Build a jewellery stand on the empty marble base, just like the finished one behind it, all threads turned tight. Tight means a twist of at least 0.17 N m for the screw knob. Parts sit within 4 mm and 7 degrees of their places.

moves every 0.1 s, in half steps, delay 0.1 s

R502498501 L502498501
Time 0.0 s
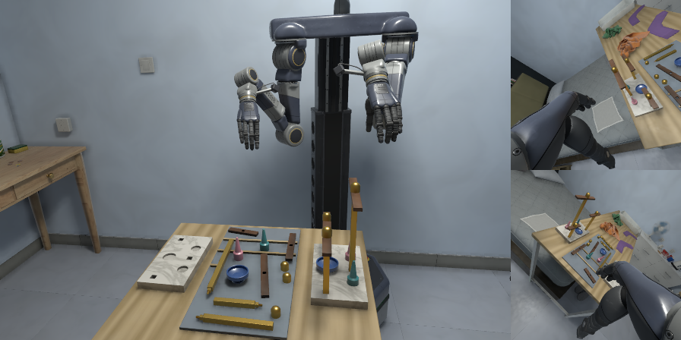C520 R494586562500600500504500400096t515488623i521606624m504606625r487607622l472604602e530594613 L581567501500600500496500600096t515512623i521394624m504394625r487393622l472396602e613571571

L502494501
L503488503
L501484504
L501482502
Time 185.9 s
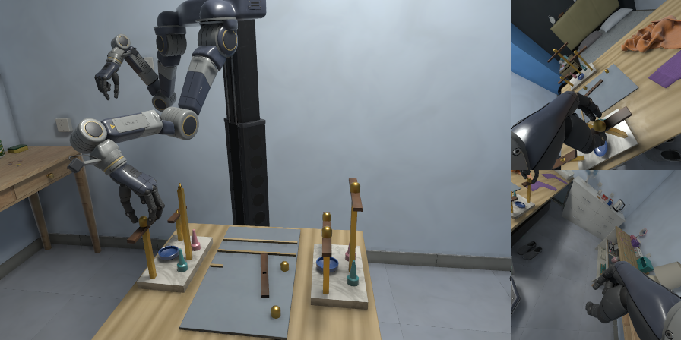C520 R345551641501600500454501411015t515526624i515568625m506543574r490541566l479539559e389563684 L425602453500600500402500517028t515475624i524432625m506431626r490460566l479461560e439558525

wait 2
Lt500495500i500505500m501506500
hold
Lt500495500i500506500m500506500
Lt500496500i500506500m500506500
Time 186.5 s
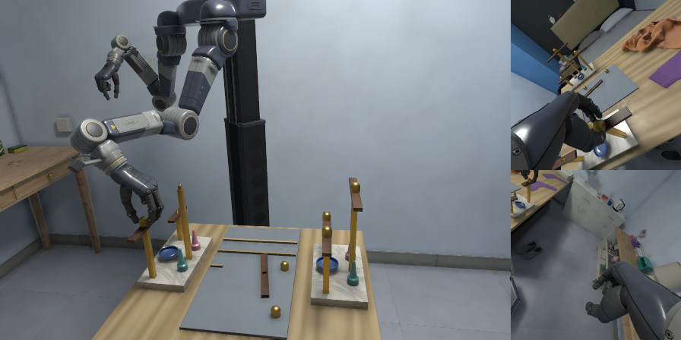C520 R345551641500600500454501411015t515526624i515568625m506543574r490541566l479539559e389563684 L425602453500600500402500517021t515471624i524435626m507436626r490460566l479461560e440558525

Lt500501500i500506500m500501499
L501500502500508500500t500499500i499502500m500502499
L502500499500544500500t501492498i499502499m500504498l500500499
L502500501500582500500t501486496i499503498m499506498r500500497l500500497
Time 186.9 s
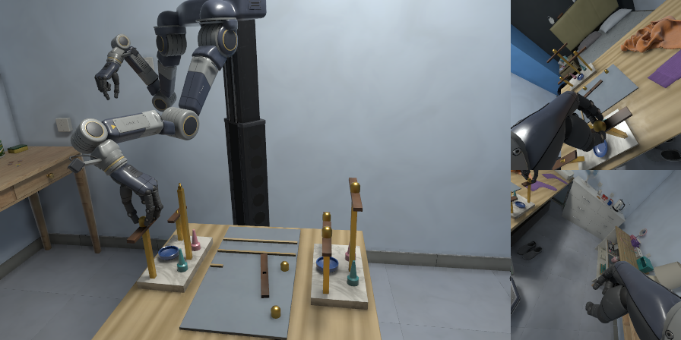C520 R345551641500600500454501411015t515526624i515568625m506543574r490541566l479539559e389563684 L425602453500600500402500520018t515472625i524440626m507438625r490460566l479461560e440559525

L503500503500598500500i499505498l501500497
L502498501500602500500t500487496i499506498r500500497
L502498501500602500500i499507498m500507498r500500497l501499497
L502498499500602500500t499486496i499508498m500507497
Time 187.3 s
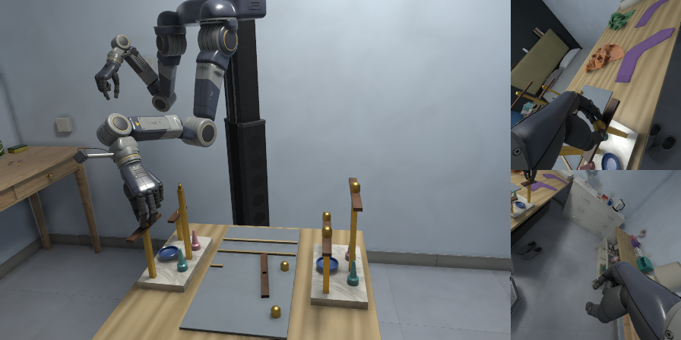C520 R345551641501600500454501411015t515526624i515568625m506543574r490541566l479539559e389563684 L425602453500600501438499578015t516469624i524439625m506439625r490460563l479461557e453569537

L500498500500600500500r500500497l500500498
L502498499499598502500r500500497l500500498
L504498499499598502500l500500498e537504504
L504498501500598500500
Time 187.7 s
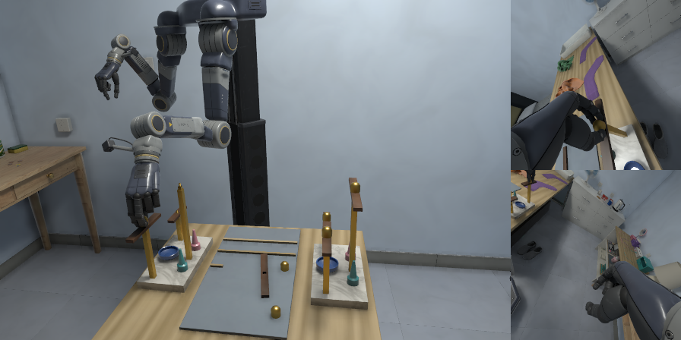C520 R345551641501600500454501411015t515526624i515568625m506543574r490541566l479539559e389563684 L425602453500600501509499600015t516469624i524440626m506439625r491460559l479461554e463574545

L504498501500598500500r499499498l500499498
L502498499501602502500
L502498499501604502500
L502498499500602500500r500498499l500499499
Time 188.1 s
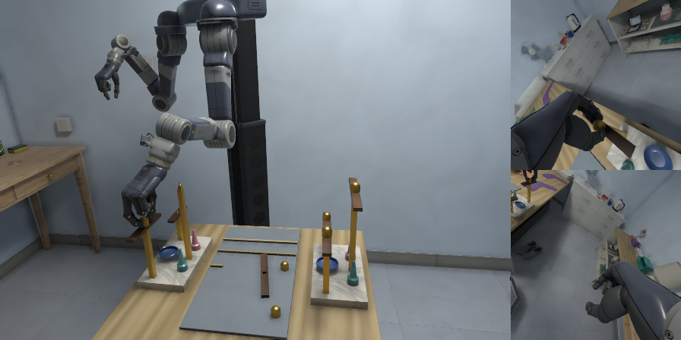C520 R345551641500600500454501411015t515526624i515568625m506543574r490541566l479539559e389563684 L425602454501600500575499566015t516469624i524440626m506439625r490459557l479460552e467572539

L502498499502602499500
L502498499502604499500
L502498501501604502500
L502498501501600502500
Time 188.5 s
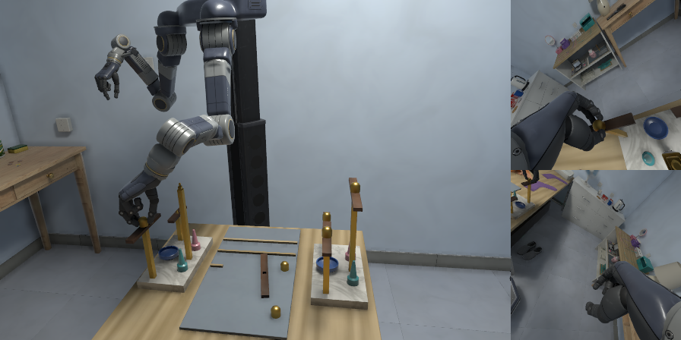C520 R345551641500600500454501411015t515526624i515568625m506543574r490541566l479539559e389563684 L425602453501600500600499493015t516469624i524440626m506439625r490458556l478459551e468563520

L502496501500566500500
L502496501500524500500
L503496503500504500500t498485496m500506498
hold
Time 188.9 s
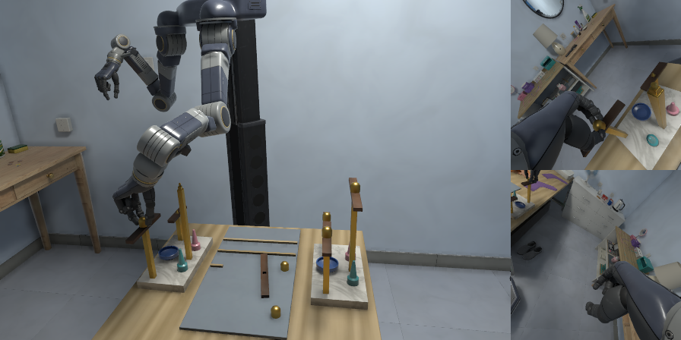C520 R344551640501600500454501411015t515526624i515568625m506543574r490541566l479539559e389563684 L425602453500600500584500446015t516469624i524440626m506439625r490458556l478459551e466553508

hold
hold
hold
L499496502
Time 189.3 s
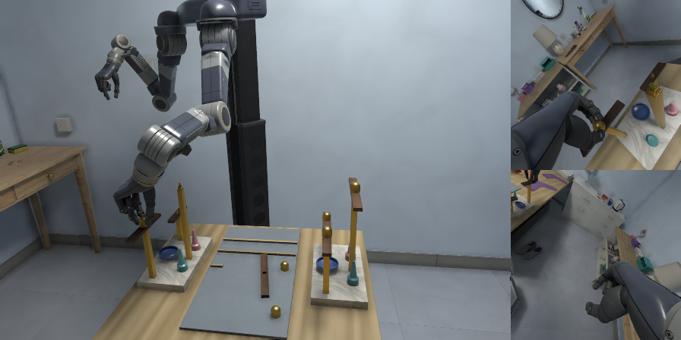C520 R345551641500600500454501411015t515526624i515568625m506543574r490541566l479539559e389563684 L425602453500600500584500446015t514469625i524440626m506439626r490458556l478459551e466553508

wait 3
Lt500491497i499504498m500504498
Lt500499500i500501500m500501500
Lt500501500i500499500m500499500
L501498502500494500500t500502500i500498500m500498500
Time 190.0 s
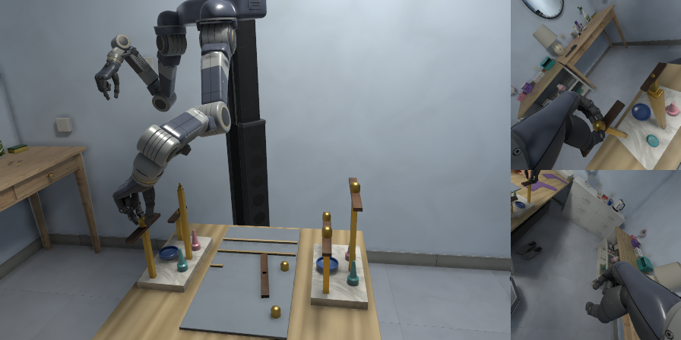C520 R345551641500600500454501411015t515526624i515568625m506543574r490541566l479539559e389563684 L425602453500600500584500446017t514471625i524439626m506438626r490458556l478459551e466553508

L501498502500456500500t500503500i500496500m500496500
L502500501500418500500t500505500i500492500m500494500r500501502l500501501e521562569
L503500503500402500500i500494500r500503503l501502503
L501498504500398500500t501502500r500501506l500502505
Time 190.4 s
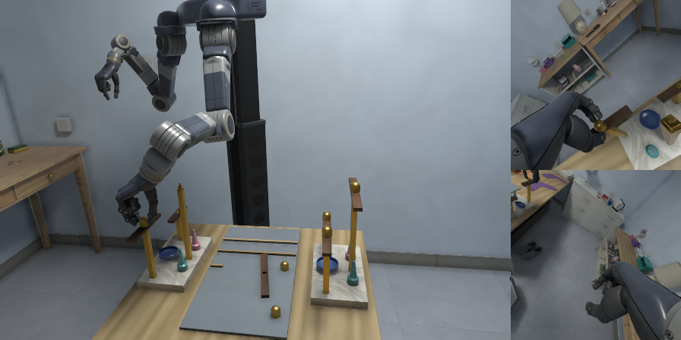C520 R345551640501600500454501411015t515526624i515568625m506543574r490541566l479539559e389563684 L425602453500600500599500485027t514475625i524433626m506432626r490458557l478459551e469560516

L501498502500396500500m500500499r500501504l500501503
L501498502500396500500t501499500r500500503l500500502
L501498502500398500500r500500502l501500502
L501500502500398500500i499501500r500500502
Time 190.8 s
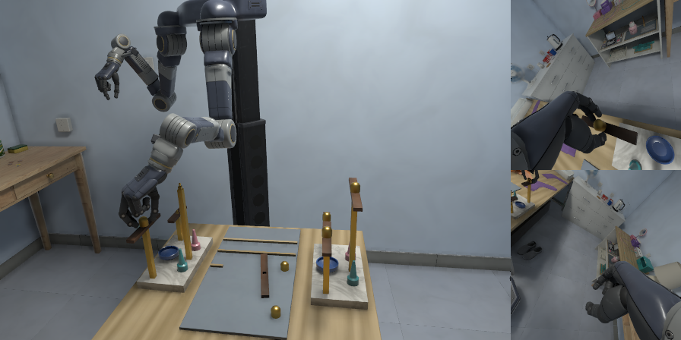C520 R345551641500600500454501411015t515526624i515568625m506543574r490541566l479539559e389563684 L425602453500600501580499561029t515475625i524431626m506432625r490460562l478461556e468571535

L500500500500400500500r500500502
L500498500499402498500r500500502l500500502e470502527
L500498500499402498500r500500502
L498500501500402500500r500500502l500500502
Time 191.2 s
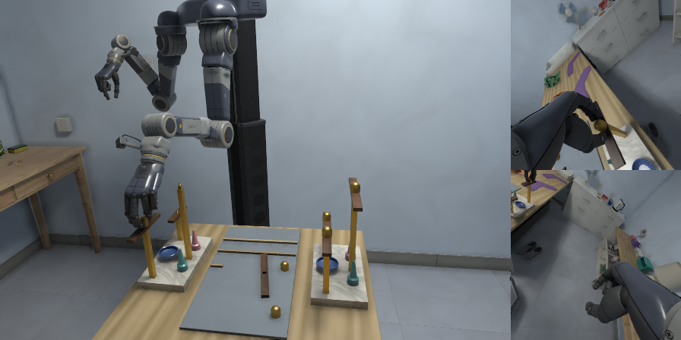C520 R345550641500600500454501411015t515526624i515568625m506543574r490541566l479539559e389563684 L425602454500600501516499599028t515475625i523432626m506432625r490460565l479461558e464574545

L500500500500400500500
L500500500500398500500
L500500500501396498500
L501500502502396499500
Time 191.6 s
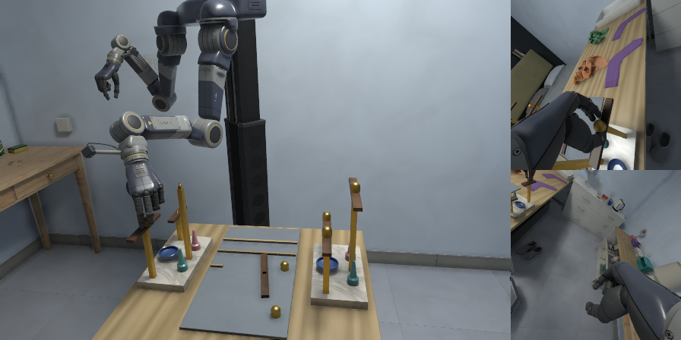C520 R345551641500600500454501411015t515526624i515568625m506543574r490541566l479539559e389563684 L425602453499600500443500582028t515475625i523432626m506432625r490460566l479461559e455571540

L501498502502396499500
L502498501502400499500
L501496502500434500500
L501498502500474500500
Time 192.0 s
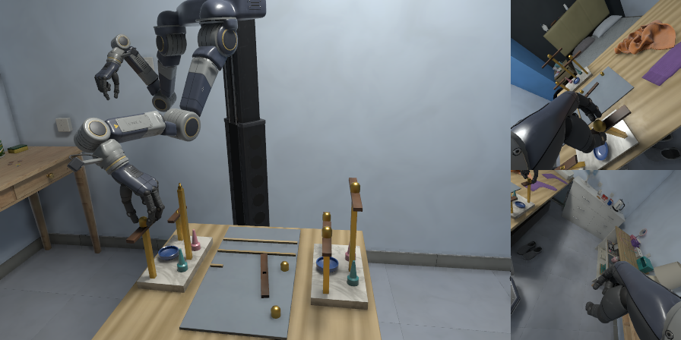C520 R344551641501600500454501411015t515526624i515568625m506543574r490541566l479539559e389563684 L425602453500600500402500518028t515475625i523432626m506432625r490460566l479461559e439558525

hold
hold
L502498501
hold
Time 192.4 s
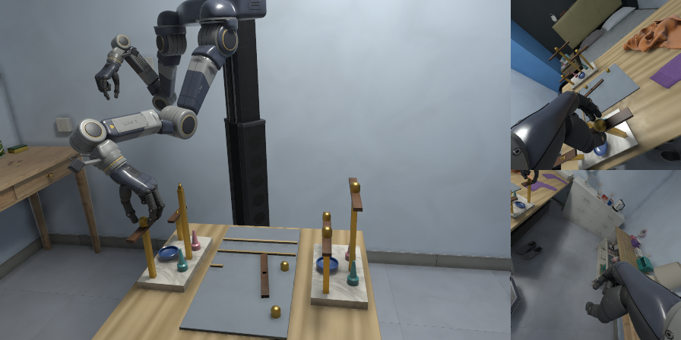C520 R345551641500600500454500411015t515526624i515568625m506543574r490541566l479539559e389563684 L425602453500600500401500515028t515475625i523432626m506432625r490460566l479461559e438558525

Lt500494500i500506500m500505500
hold
L502500499t500494500i500506500m500505500
Li500504500m500505500
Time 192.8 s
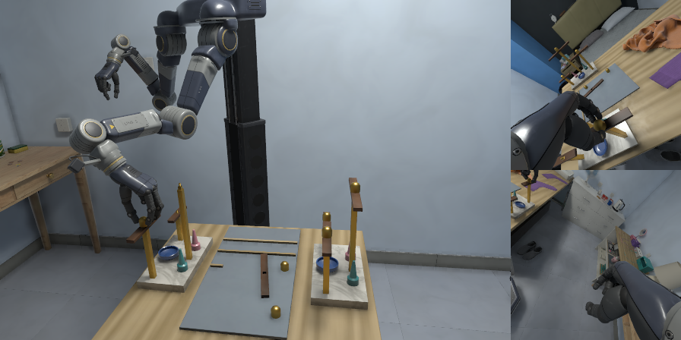C520 R344551641501600500454501411015t515526624i515568625m506543574r490541566l479539559e389563684 L425602453500600500401500516019t515470625i523437626m506436625r490460566l479461559e438558525

L502500501t500499499i500501499m500505500
Lt500495499i500504499m500501500
L502500501500516500500t501488497i500505498m500502498r500500498l500500499
L502500499500556500500t501486496i499506498m500503498r500500497l501500497
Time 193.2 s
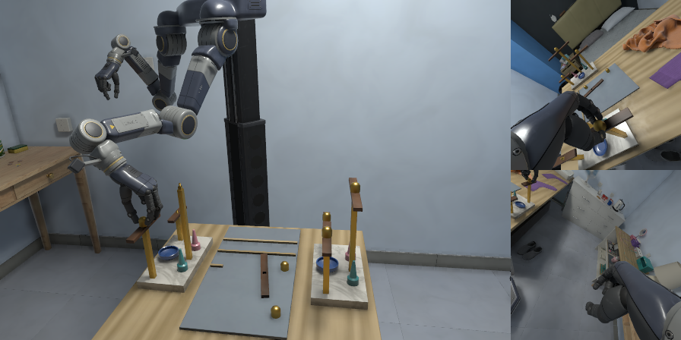C520 R344551641501600500454501411015t515526624i515568625m506543574r490541566l479539559e389563684 L425602453500600500402500520017t515470625i524438626m506438625r490460566l478461559e439559526

L502500501500590500500i499507498m500504498
L503500503500602500500t501487496m500505498r500500497l501499497
L502500501500604500500t501486496i498509498r500500497
L502500499500604500500i498509497m500506497r500500497l500500498
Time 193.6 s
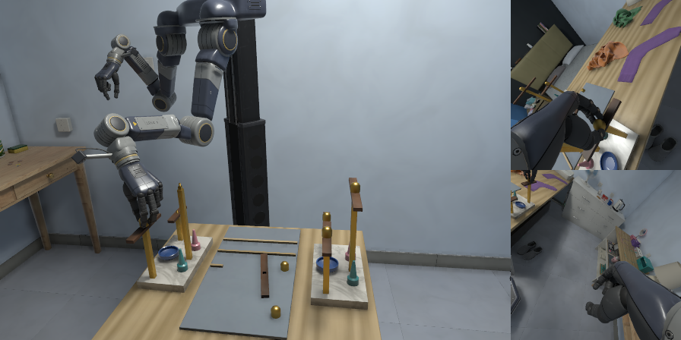C520 R345551641501600500455501411015t515526624i515568625m506543574r490541566l479539559e389563684 L425602453500600501433499575015t516468624i524438626m506438625r490460562l479460556e449567535

L502500499500602500500r500500497l500500498
L502500501500600500500t500485495l500500498
L502500501500600500500r500499497l500499498
L502498499498598501500e538504496
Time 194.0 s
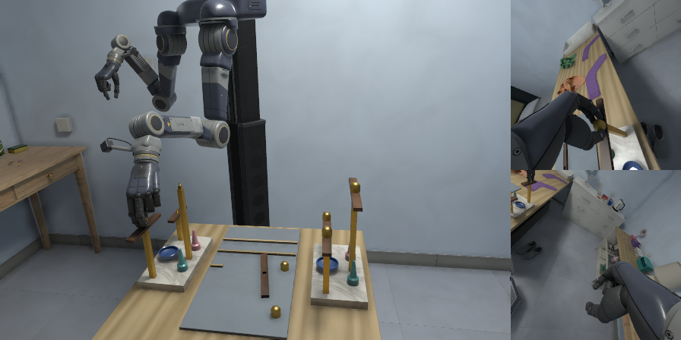C520 R345551641501600500454501411015t515526624i515568625m506543574r490541566l479539559e389563684 L425602454501600501505499600015t516468624i524438626m506438625r491460559l479460553e461573545

L502498499501598502500
L504500499501600502500r499499499l500499499
L502500499501604502500e517482441
L502498499500604500500
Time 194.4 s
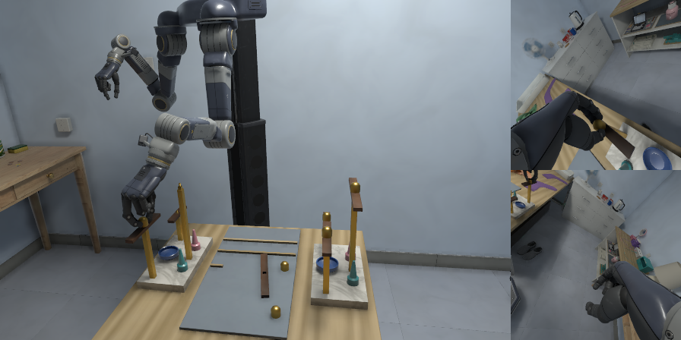C520 R345551641500600500454501411015t515526624i515568625m506543574r490541566l479539559e389563684 L425602453500600500573500569015t515468624i524438625m506438625r490459557l478459552e467573541

L504498499500604500500t501485496r500499499
L502498499500604500500
L502498501502604499500
L502498501502604499500
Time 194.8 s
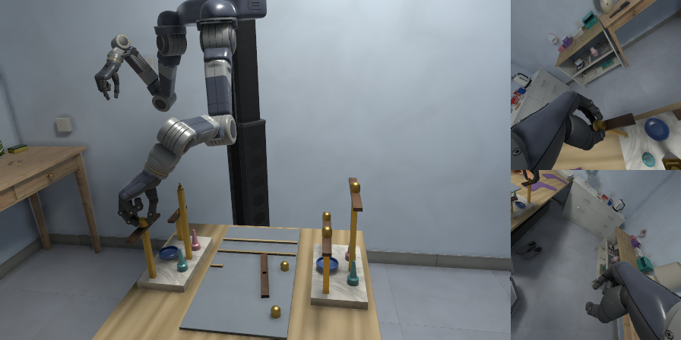C520 R345551641500600500454501411015t515526624i515568625m506543574r490541566l479539559e389563684 L425602453501600499600499496015t515468625i524438625m506438625r490458556l478458551e469565524

L502498501501594502500
L502498501501554502500
L502498501500516500500
hold
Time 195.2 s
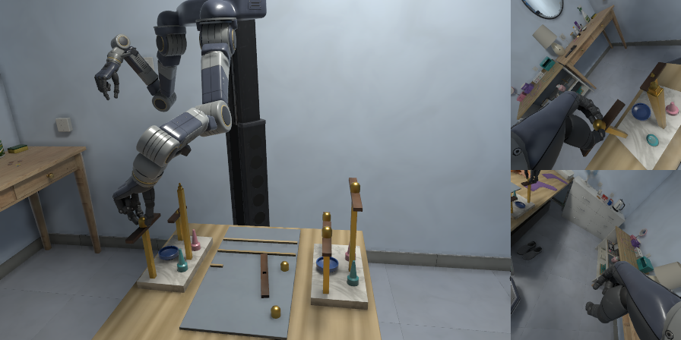C520 R345551640501600500455501411015t515526624i515568625m506543574r490541566l479539559e389563684 L425602453500600500583500445015t515468625i524438625m506438625r490458556l478458551e467552507

hold
hold
L501498502t501486496m500505498r500499499l500500499
Lt500493498i499504499m500503499
L501498502500502500500t500501500i500499500m500499500r500501500l500500501
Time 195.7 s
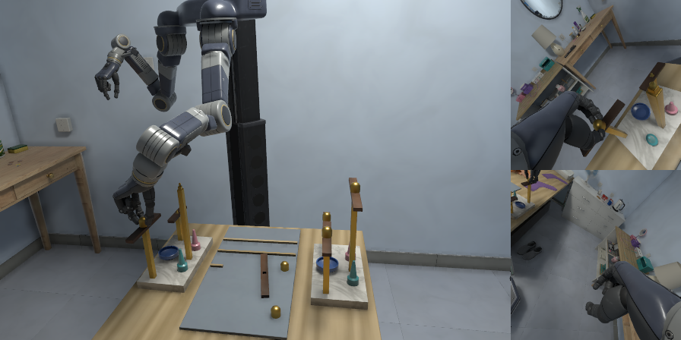C520 R345551641500600500454501411015t515526624i515568625m506543574r490541566l479539559e389563684 L425602453500600500584500445016t515469625i524438626m506438625r490457556l478458551e467552507

Lt500502500i500498500m500498500r500501501l500500501
L501498502500492500500t500503500i500497500m500497500
L501500502498454501500t500503500i500496500m500496500
L502500501498416501500t500504500i500495500m500496500r500501502l501501502
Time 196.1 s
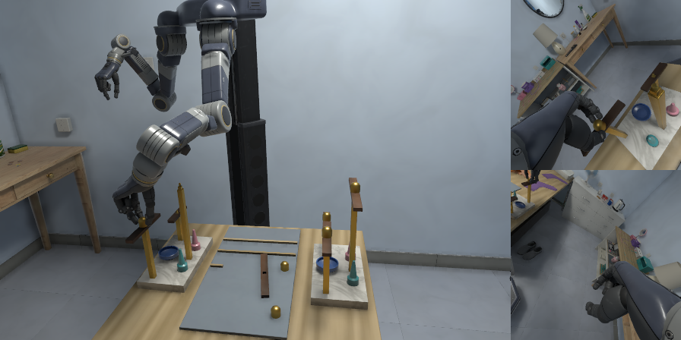C520 R345551640500600500454501411015t515526624i515568625m506543574r490541566l479539559e389563684 L425602453501600500591499458023t515472625i524435626m506434625r490458557l478458552e468556511

L503498503500400500500i500497500m500498500l501502503
L503498503500396500500m500499500r500501506l501503504
L501498502500396500500r500501504l501502503
L499498502500396500500l501501503
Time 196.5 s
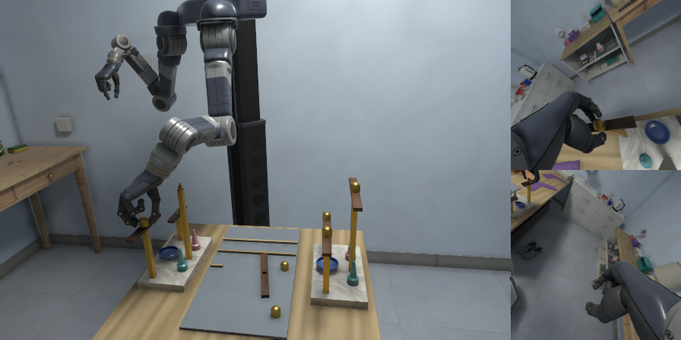C520 R345550641500600500454501411015t515526624i515568625m506543574r490541566l479539559e389563684 L425602453501600500594499534028t515475625i524432626m506432625r490460562l479462556e469569531

L501498502500398500500r500500502
L500498500500400500500r500500502l500500502
L500498500498400501500r500500502
L500500500498402501500r500500502e467506532
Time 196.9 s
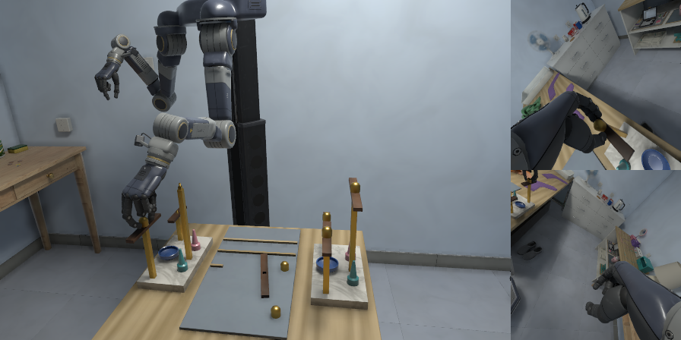C520 R345551641500600500454501411015t515526624i515568625m506543574r490541566l479539559e389563684 L425602453500600501551499586028t515475625i524432626m506432625r490460564l479462558e467573542

L500500500500402500500r500500502l500499501e452498513
L499500502502400499500
L498500501502398499500
L500500500501396498500
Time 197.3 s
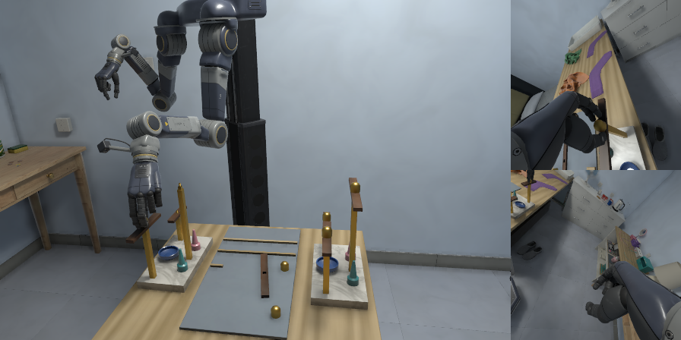C520 R344551641500600500454501411015t515526624i515568625m506543574r490541566l479539559e389563684 L425602453499600500478499597028t515475625i524432626m506432625r490460566l478461559e459573545

L500500500501396498500
L501500502500396500500
L501498502500394500500
L501496502502396499500
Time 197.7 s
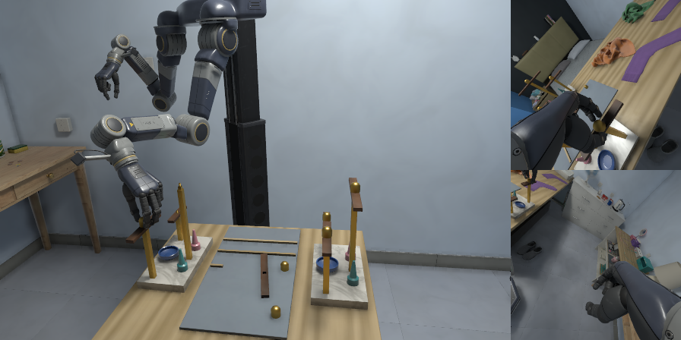C520 R344551641500600500454501411015t515526624i515568625m506543574r490541566l479539559e389563684 L425602453499600499410500543028t515475625i524432626m506432625r490460566l478461559e442563532

L501496502502428499500
L502498501500472500500
L502500501500494500500
hold
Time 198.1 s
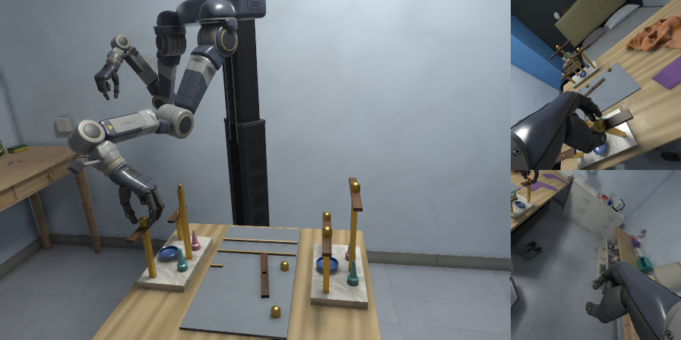C520 R344551641501600500455501411015t515526624i515568625m506543574r490541566l479539559e389563684 L425602453500600500401500512028t515475625i524432626m506432625r490460566l478461559e436557525

L502498501
Lt500497500i500503500m500501501
Lt500494500i500506500m500504501
Lt500494500i500506500m500505500
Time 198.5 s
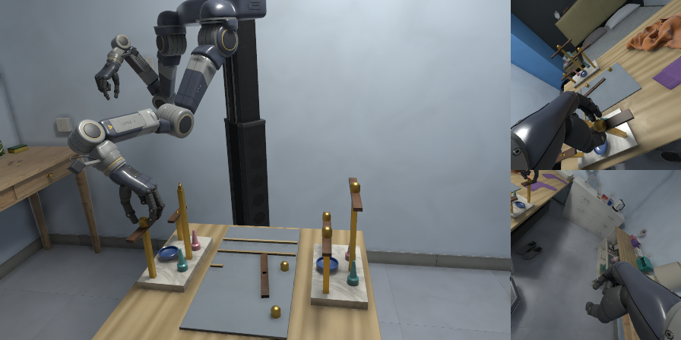C520 R345551641500600500454501411015t515526624i515568625m506543574r490541566l479539559e389563684 L425602453500600500401500511026t515473625i524433626m506432626r490460566l478461559e436556525

Lt500495500i500506500m500506500
Lt500499500m500506500
Lt500497499i499502499m500501499
L502500501500502500500t500491497i499504498m500502498r500500499
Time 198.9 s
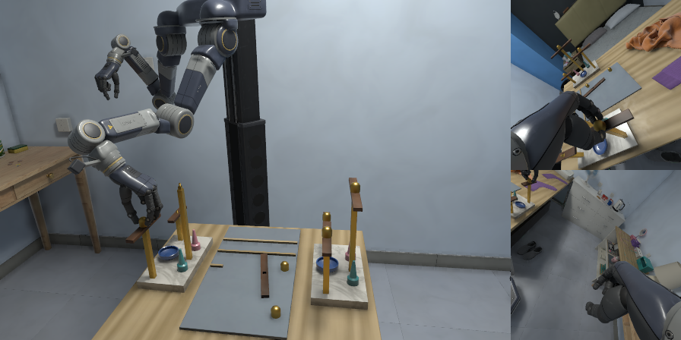C520 R345551641500600500454501411015t515526624i515568625m506543574r490541566l479539559e389563684 L425602453500600500401500512018t515471625i524439626m506438626r490460566l478461559e436556525

L502500499500532500500t501484495i499506498m500504497r500500497l501500497
L502500499500574500500t501484495i499508498m500507497
L502498501501600502500r500500497
L503498503501606502500r500500497l501500498
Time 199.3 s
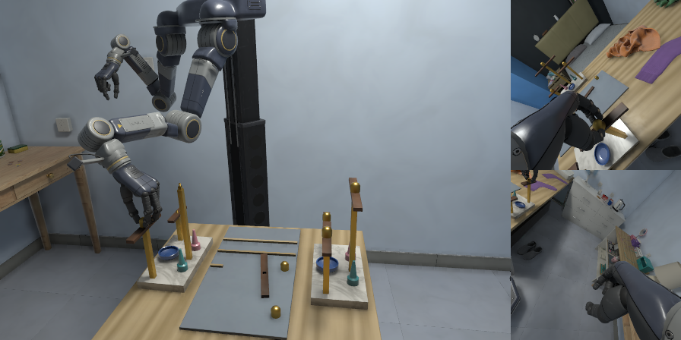C520 R344551641501600500455501411015t515526624i515568625m506543574r490541566l479539559e389563684 L425602453500600501412500547015t515468624i524439626m506437625r490460563l479461557e440562530

L502498501498604501500r500500497l501500498
L502498499498604501500
L502498499500604500500r500500497l500500498
L502498499500602500500
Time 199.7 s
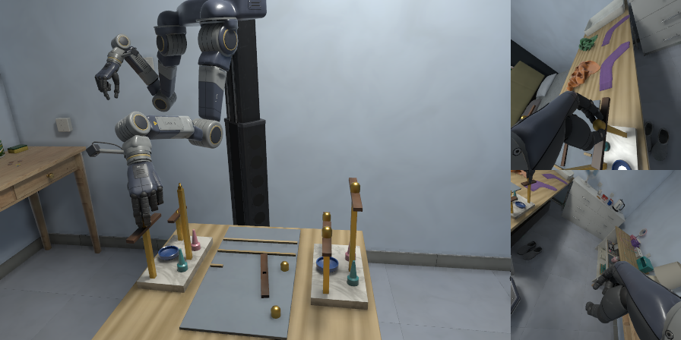C520 R345551641501600500454501411015t515526624i515568625m506543574r490541566l479539559e389563684 L425602453500600501483499599015t515468624i524439626m506437625r491460560l479461554e458573545

L502498499498600501500e545508504
L502498499499600502500r499499498l500499498e551502482
L504498499501600502500
L504498499500600500500
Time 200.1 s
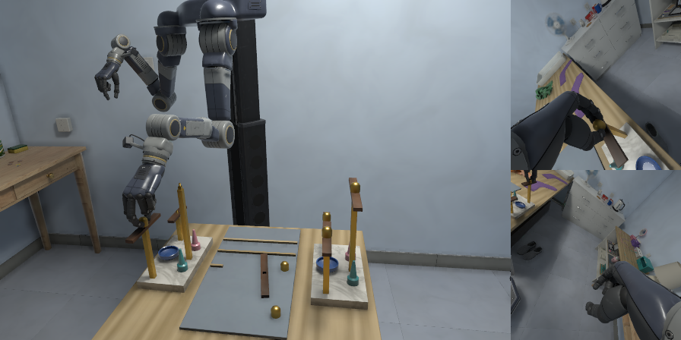C520 R345551641501600500455501411015t515526624i515568625m506543574r490541566l479539559e389563684 L425602454501600500548499588015t515468624i524439626m506437625r490460558l479460552e465574545

L502498499500602500500r500498499l500499499
L504498499501604502500
L504498499502606501500
L504498499502606499500
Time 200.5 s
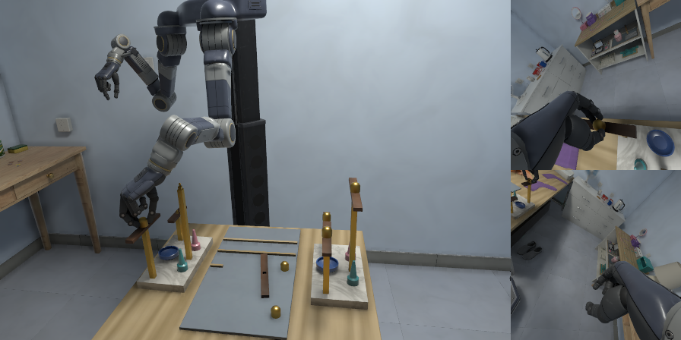C520 R344551641501600500454501411015t515526624i515568625m506543574r490541566l479539559e389563684 L425602453501600500596499528015t515468624i524439626m506437625r490458556l478459551e468570532

L502498499500606500500
L502498501501604502500
L502496501501584502500
L502496501500542500500
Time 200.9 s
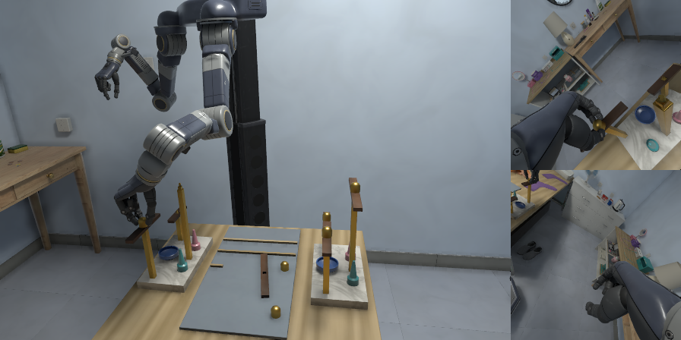C520 R345551641500600500454501411015t515526624i515568625m506543574r490541566l479539559e389563684 L425602453500600500588500452015t515468624i524439626m506437625r490458556l478459551e467556511

hold
L503496503500502500500
hold
hold
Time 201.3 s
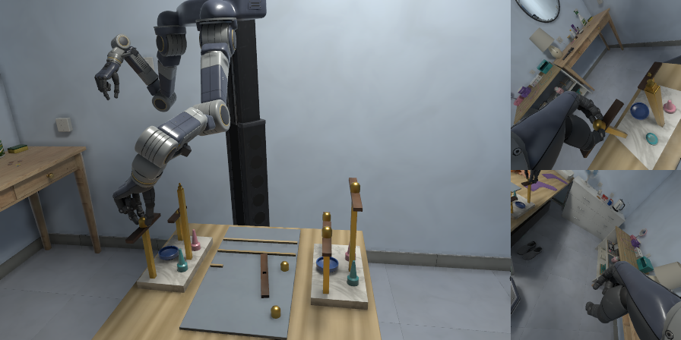C520 R345551641500600500454501411015t515526624i515568625m506543574r490541566l479539559e389563684 L425602453500600500582500442015t515468624i524439626m506437625r490458556l478459551e466552507

Lt501487496r500499499l500499500
Lt500494499i499504499m500503499
L501498502t500501500i500499500m500499500r500501500l500501500
Lt500501500i500498500m500498500r500501501l500501500
L501498502500492500500t500502500i500497500m500497500
L501498502500458500500t500503500i500496500m500496500e518534534
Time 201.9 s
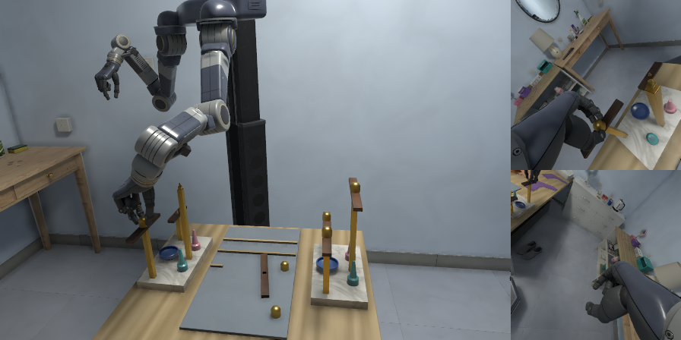C520 R345551641500600500454501411015t515526624i515568625m506543574r490541566l479539559e389563684 L425602453500600500582500443019t516471625i524437626m506436625r490458556l478459551e466552507

L503500503500420500500t500504500i500494500m500496500r500501502l501500501
L503500503500404500500i500496500m500498500l501501503
L502498501500402500500r500501506l501502506
L501498502500402500500r500501504
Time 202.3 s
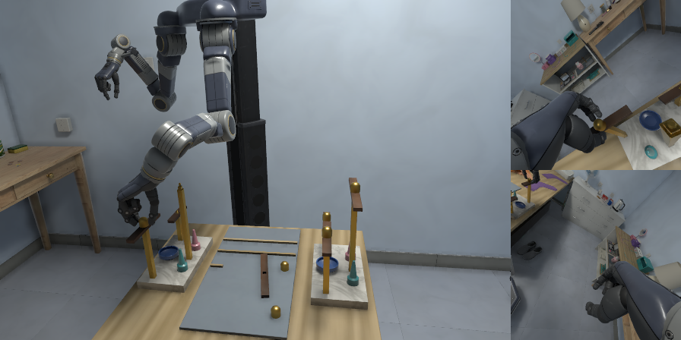C520 R345550641500600500454501411015t515526624i515568625m506543574r490541566l479539559e389563684 L425602453500600500599500490027t515474625i524432626m506432625r490459558l478460552e469562519

L499498502500402500500
L499498502500402500500r500500502l500500502
L501498502500402500500
L502500501499404498500r500500502l500500502
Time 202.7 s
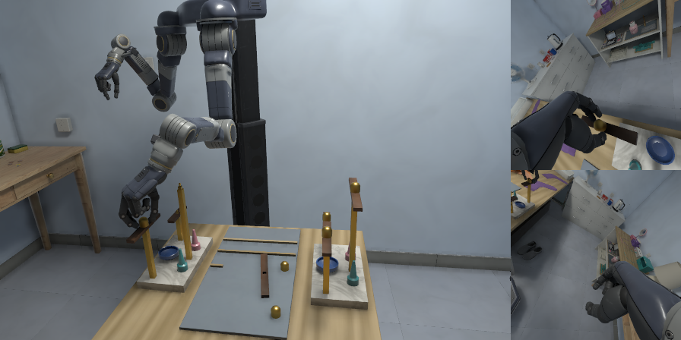C520 R345551641501600500454501411015t515526624i515568625m506543574r490541566l479539559e389563684 L425602453500600501579499561028t515475624i524431626m506432625r490460563l479461557e468572537

L500500500499404498500r500500502
L500500500498404501500r500500502
L500500500500402500500
L500498500500402500500
